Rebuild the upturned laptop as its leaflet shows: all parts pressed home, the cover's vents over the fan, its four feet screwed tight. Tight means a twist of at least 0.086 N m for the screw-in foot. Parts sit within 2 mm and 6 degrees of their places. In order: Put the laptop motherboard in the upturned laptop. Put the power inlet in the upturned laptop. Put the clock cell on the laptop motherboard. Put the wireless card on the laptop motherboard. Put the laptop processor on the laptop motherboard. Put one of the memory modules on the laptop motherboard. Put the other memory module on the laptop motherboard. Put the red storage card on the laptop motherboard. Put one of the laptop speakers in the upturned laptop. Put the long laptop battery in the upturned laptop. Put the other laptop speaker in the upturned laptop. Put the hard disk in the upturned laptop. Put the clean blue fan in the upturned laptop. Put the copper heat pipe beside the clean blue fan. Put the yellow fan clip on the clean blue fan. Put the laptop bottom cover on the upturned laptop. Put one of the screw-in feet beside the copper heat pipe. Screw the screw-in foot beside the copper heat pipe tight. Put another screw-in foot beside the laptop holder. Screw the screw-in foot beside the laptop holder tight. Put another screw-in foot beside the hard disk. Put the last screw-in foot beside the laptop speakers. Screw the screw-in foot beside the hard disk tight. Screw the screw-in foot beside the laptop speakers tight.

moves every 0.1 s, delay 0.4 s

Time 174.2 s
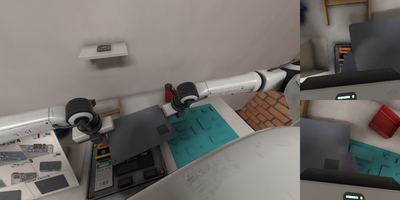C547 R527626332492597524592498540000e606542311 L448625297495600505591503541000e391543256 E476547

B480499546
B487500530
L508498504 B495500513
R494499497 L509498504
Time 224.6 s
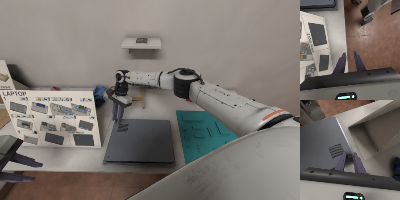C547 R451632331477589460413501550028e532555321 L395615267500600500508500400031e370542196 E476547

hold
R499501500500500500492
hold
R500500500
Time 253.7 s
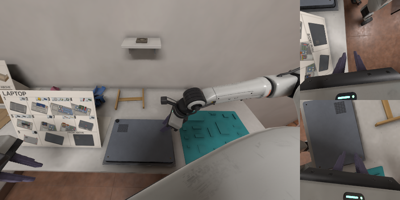C547 R522627319471595510534500594035e613542305 L395615267500600500508500400031e370542196 E476547

R568501485500479494500e516489444
R567500481500480494500e511489444
R567500477500480494500
R565501475501480494500
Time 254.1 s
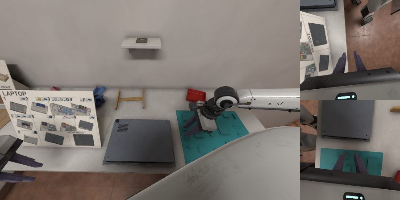C547 R551627312477597502504499600035e630536279 L395615267500600500508500400031e370542196 E476547

R564501473502480494500e496482449
R564500472502479495500e492483451
R564500472502479495500e489484455
R563501473503480495500e487485460
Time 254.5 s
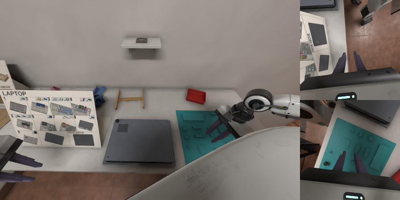C547 R580627304485599496474500596035e635531254 L395615267500600500508500400031e370542196 E476547

R560502474503481495500
R550510478502484496500e492482488
R537517484502487497500e498481509
R521512492e500487511
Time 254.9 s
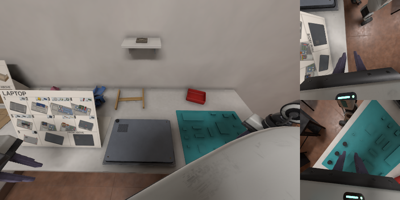C547 R608627292493600497445499584035e632523232 L395615267500600500508500400031e370542196 E476547

R507504497500498498500
hold
hold
R500500501
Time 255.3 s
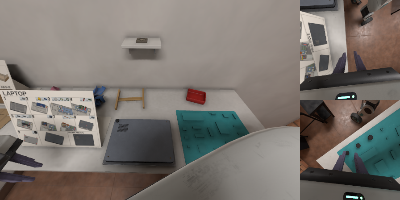C547 R630632283499600500427499568035e628516225 L395615267500600500508500400031e370542196 E476547

hold
hold
hold
hold
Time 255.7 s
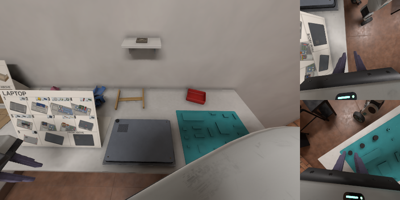C547 R632633282501600500426500567035e628514226 L395615267500600500508500400031e370542196 E476547

hold
hold
hold
R499499500
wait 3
R500508500
R500515500
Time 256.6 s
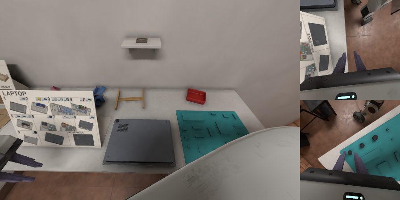C547 R632632282501600500426500567035e628514227 L395615267500600500508500400031e370542196 E476547

R500514501
R500509501
hold
hold
hold
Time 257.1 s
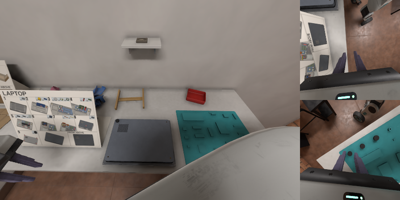C547 R632636282500600500426500567035e629516228 L395615267500600500508500400031e370542196 E476547

R500500500500500500482
hold
hold
hold
hold
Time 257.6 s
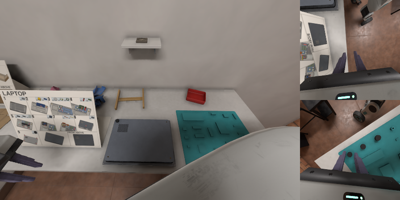C547 R632638282501600500426500567035e630517230 L395615267500600500508500400031e370542196 E476547

hold
hold
R500500500500500500495
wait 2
R500491500
R499481500e495493490
R490471504500497501500e493489487
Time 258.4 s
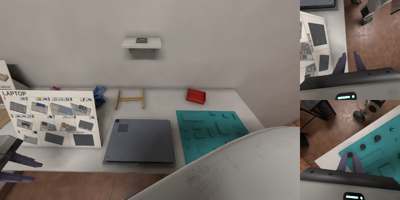C547 R632638282501600500426501567020e630517230 L395615267500600500508500400031e370542196 E476547

R477467510500492501500e493487492
R460476518500483500500e499491508
R446488525500474500500e507500524
R439496528500470500500e512508538
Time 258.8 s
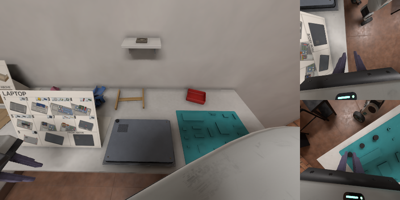C547 R631633282501600500425501567020e629515228 L395615267500600500508500400031e370542196 E476547

R438500529500470501500e514515546
R438501528500470501500e512522554
R438500528500469501500e508527560
R438500528500469501500e502531565
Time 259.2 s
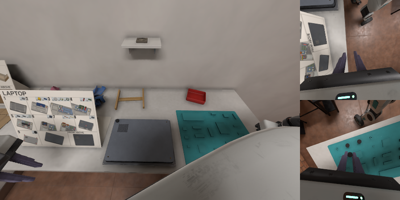C547 R612623291501600500409501541020e629511230 L395615267500600500508500400031e370542196 E476547

R438500529500470501500e494535569
R438500529500470500500
R439500529501470500500
R438500528501470501500
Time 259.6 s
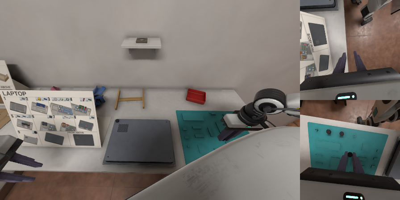C547 R585623304500600500400500496020e634521254 L395615267500600500508500400031e370542196 E476547

R438500528500470501500
R438501528500470500500
R440502528501471501500e450519547
R450508522501478501500
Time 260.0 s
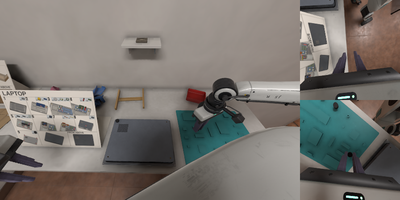C547 R558623316501600500412500452020e627536285 L395615267500600500508500400031e370542196 E476547

R464513516501486501500
R481515508501493501500
R494512503
R500507500
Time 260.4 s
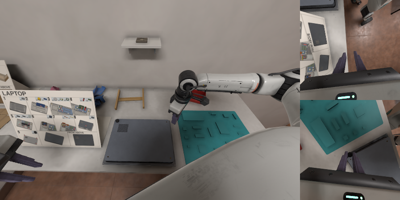C547 R532624328500600500441500419020e607548309 L395615267500600500508500400031e370542196 E476547

R501503499500500500500
hold
R500500500
hold
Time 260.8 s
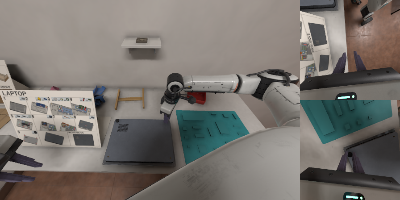C547 R525629331500600500449500414020e597552315 L395615267500600500508500400031e370542196 E476547

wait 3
R501501500500493500500
R501502501500487500500
R501503501500490500500
R500504500
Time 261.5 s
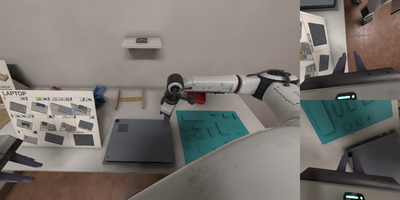C547 R525630331500600500449500414020e598553315 L395615267500600500508500400031e370542196 E476547

R500505499
R500505500
hold
hold
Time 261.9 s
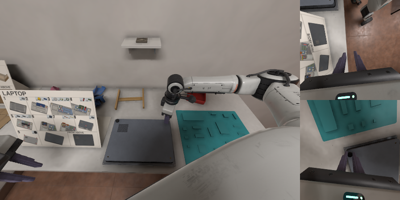C547 R525631331500600500461500408020e598553315 L395615267500600500508500400031e370542196 E476547

R500501500500500500492
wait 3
R500501500500504500500
R500501500500524500500
R500501500500545500500
R500501500500555500500
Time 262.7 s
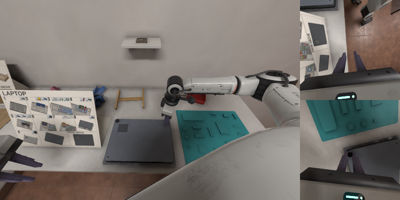C547 R525632331500600500461500408020e597553315 L395615267500600500508500400031e370542196 E476547

R500501500500557500500
R500501500500558500500
R500501500500558500500
R500501500500557500500
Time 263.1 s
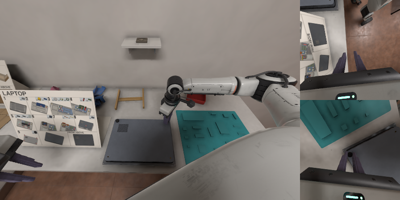C547 R525632331500600500432500427020e598554315 L395615267500600500508500400031e370542196 E476547

R500501500500557500500
R500501500500557500500
R500501500500557500500e500502499
R500501500500557500500
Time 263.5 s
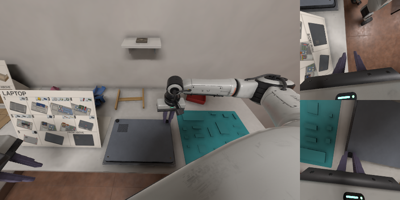C547 R525632331500600500400500505020e598557314 L395615267500600500508500400031e370542196 E476547

R500501500500557500500
R500501500500557500500
R500501500500557500500
R500501500500557500500
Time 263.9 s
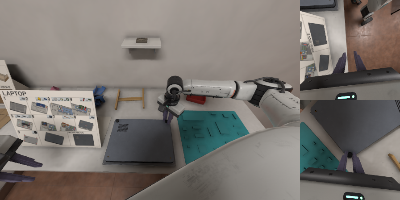C547 R525632331500600500439500579020e598559313 L395615267500600500508500400031e370542196 E476547

R500501500500557500500
R500501500500557500500
R500501500500557500500
R500501500500557500500
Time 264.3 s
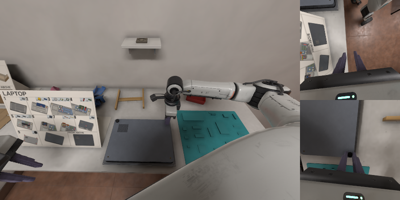C547 R525633331500600500520500598020e597561312 L395615267500600500508500400031e370542196 E476547

R500501500500557500500e500504498
R500501500500557500500
R500501500500557500500
R500501500500557500500
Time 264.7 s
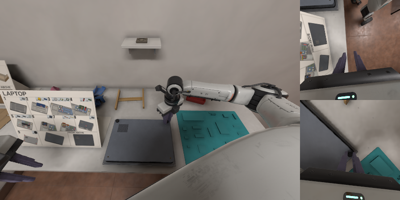C547 R525633331500600500588500548020e597564311 L395615267500600500508500400031e370542196 E476547

R500501500500557500500
R500501500500557500500
R500501500500555500500
R500501500500543500500
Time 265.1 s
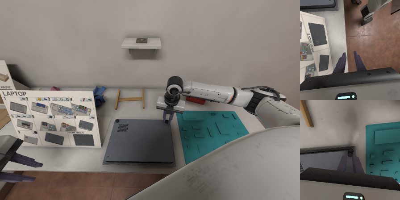C547 R525633331500600500593500464020e597567310 L395615267500600500508500400031e370542196 E476547

R500501500500528500500
R500501500500514500500
hold
hold
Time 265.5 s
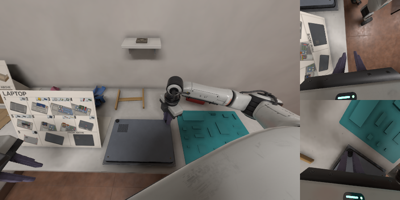C547 R525633331500600500534500406020e596570308 L395615267500600500508500400031e370542196 E476547

R500501500500500500514
R500501500500500500506
hold
R500501500500499500500
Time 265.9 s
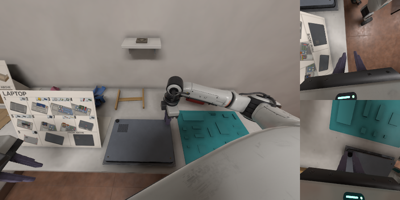C547 R525633331500600500508500400020e596572308 L395615267500600500508500400031e370542196 E476547

R500500500500495500500
R500500500500476500500
R500500500500455500500
R500500500500446500500
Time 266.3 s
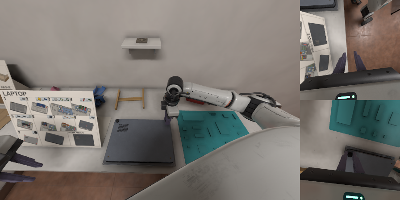C547 R525633331500600500508500400032e596572308 L395615267500600500508500400031e370542196 E476547

R500500500500444500500
R500499501500444500500
R500500500500444500500
R500500500500444500500
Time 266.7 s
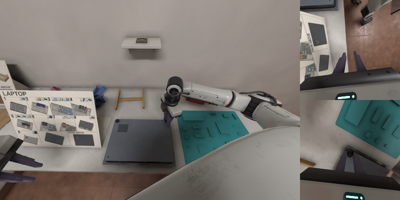C547 R525633331500600500542500409026e596570308 L395615267500600500508500400031e370542196 E476547

R500500500500444501500e502490504
R500500500500444501500
R500500500500444500500
R500499500500444500500
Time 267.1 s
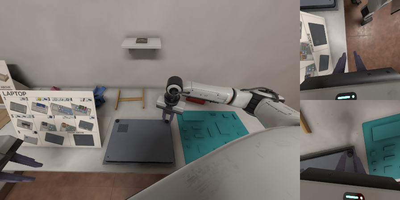C547 R525633331500600500596500472026e597567310 L395615267500600500508500400031e370542196 E476547

R500500500500444500500
R500500500500444500500
R500500500500444500500
R500500500500444500500
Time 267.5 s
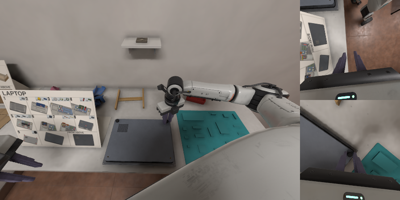C547 R525633331500600500584500553026e598563311 L395615267500600500508500400031e370542196 E476547

R500500500500445500500
R500500500499445500500
R500500500500444500500
R500500500500444500500
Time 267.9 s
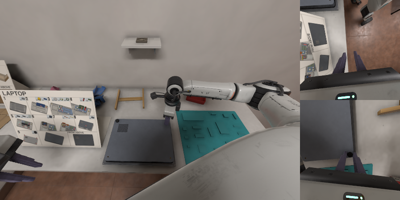C547 R525633331500600500515500599026e598561312 L395615267500600500508500400031e370542196 E476547

R500500500500444500500
R500500500500444500500e499492503
R500500500500444500500
R500499500500444500500
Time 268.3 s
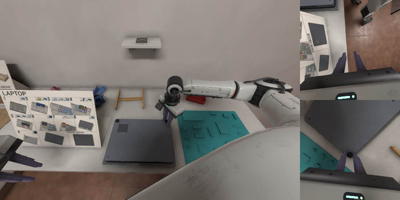C547 R525633331500600500436500577026e598559313 L395615267500600500508500400031e370542196 E476547

R500500500500444499500
R500500500500444500500
R500500500500446500500
R500500500500458500500
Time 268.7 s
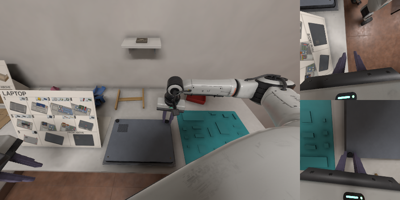C547 R525633331500600500400500503026e598556314 L395615267500600500508500400031e370542196 E476547

R499500500500473500500
R500500500500486500500
hold
hold
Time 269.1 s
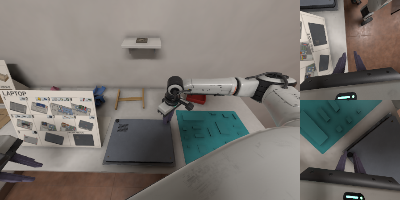C547 R525633331500600500431500428026e598554314 L395615267500600500508500400031e370542196 E476547

hold
R500500500500500500492
hold
hold
